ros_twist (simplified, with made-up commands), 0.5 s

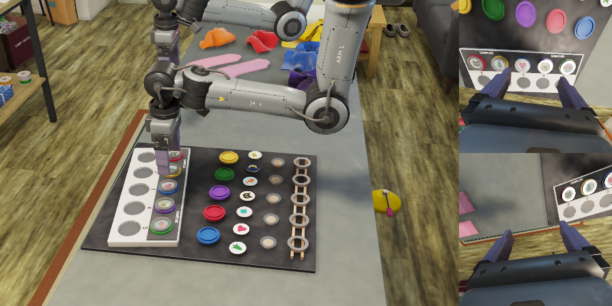R 491 -68 238, 0 0 -100, 0 100 0, 94. L 421 255 154, 0 0 -100, 0 100 0, 94. Base. Camera 120 1257 859, 13 -82 -56, -99 -15 -1

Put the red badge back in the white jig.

right_twist: {linear: {x: 0.001, y: -0.030, z: -0.001}, angular: {x: 0.00, y: 0.00, z: -0.16}}
right_gripper: {position: 0.094}
left_twist: {linear: {x: -0.037, y: 0.010, z: -0.011}, angular: {x: 0.00, y: 0.00, z: -0.26}}
left_gripper: {position: 0.054}
cmd_vel: {linear: {x: 0.000, y: 0.000}, angular: {z: 0.000}}
